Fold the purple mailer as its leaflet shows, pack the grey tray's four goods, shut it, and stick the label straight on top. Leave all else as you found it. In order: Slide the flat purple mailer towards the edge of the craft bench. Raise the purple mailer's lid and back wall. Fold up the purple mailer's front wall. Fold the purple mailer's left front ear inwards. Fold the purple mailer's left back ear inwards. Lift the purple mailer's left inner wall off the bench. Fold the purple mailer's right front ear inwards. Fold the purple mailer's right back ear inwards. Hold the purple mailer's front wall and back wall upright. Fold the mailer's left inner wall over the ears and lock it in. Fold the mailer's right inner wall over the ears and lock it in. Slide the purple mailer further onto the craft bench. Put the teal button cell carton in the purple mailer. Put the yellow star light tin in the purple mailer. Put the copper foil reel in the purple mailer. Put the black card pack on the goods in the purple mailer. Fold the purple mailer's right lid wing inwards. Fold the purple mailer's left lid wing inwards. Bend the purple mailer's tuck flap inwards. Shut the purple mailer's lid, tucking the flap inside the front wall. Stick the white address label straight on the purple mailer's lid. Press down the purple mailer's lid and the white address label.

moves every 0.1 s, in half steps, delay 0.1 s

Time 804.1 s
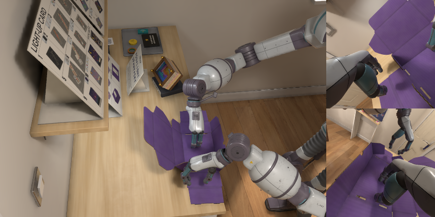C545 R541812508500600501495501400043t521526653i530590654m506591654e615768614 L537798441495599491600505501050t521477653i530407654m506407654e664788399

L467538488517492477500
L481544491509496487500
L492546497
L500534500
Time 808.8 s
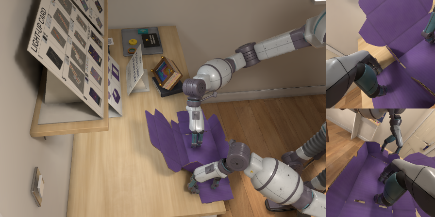C545 R542812508500600500495500400048t522522653i530591655m506590654e615768615 L547811441507600500600493507050t521477653i530406655m506408654e669789398

Rt501508500 Lm500499500e482444433
Le481444434
Rt501508499 L504510505e480444439
Le480442443
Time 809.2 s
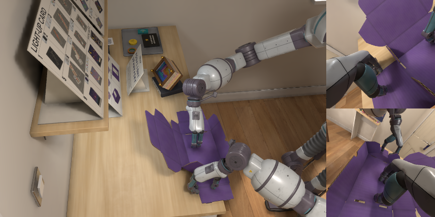C545 R542812508500600500495500400047t522524654i529592655m506590654e615767614 L547811441507600499600493506050t521477653i530406655m505407654e665778385

Ri500501500 Li501509499e478440449
Rt501508499 L502510504504502495500e479442455
Rt500508499 Le484462471
Li501509499
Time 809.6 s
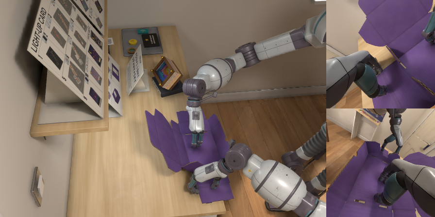C545 R541812508500600500495500400046t522525653i530592655m506590654e615767614 L547811441507600500600493506050t521477653i530406655m505407654e661767374

Ri500500501
hold
hold
Ri499500500 L499484502m500500501
